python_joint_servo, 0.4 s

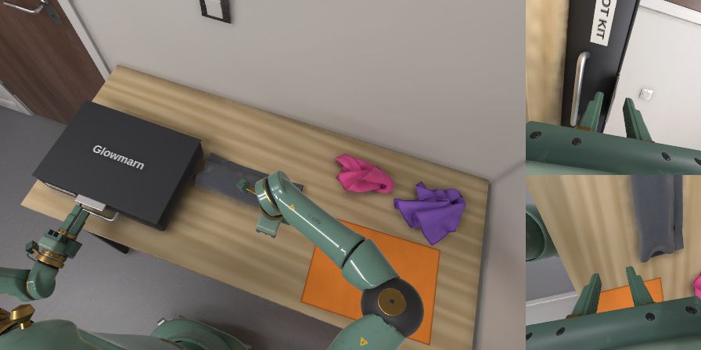R joints 109 27 -111 95 -107 87 -51, 498 -120 972, 1 0 -100, 100 0 1, 39. L joints 22 80 -90 117 -53 -94 82, 356 395 890, 100 0 1, -1 2 100, 32. Torso joints 329. Base. Camera 240 -176 1838, 39 13 -91, 36 -93 2
right.servo_j([1.899, 0.474, -1.936, 1.660, -1.861, 1.524, -0.887])
right.gripper.move(0.039)
left.servo_j([0.384, 1.401, -1.576, 2.041, -0.933, -1.642, 1.426])
left.gripper.move(0.032)
torso.move(0.329)
base.move(0.000, 0.000, 0.000)

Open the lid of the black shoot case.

left.servo_j([0.441, 1.392, -1.536, 2.049, -0.913, -1.541, 1.353])
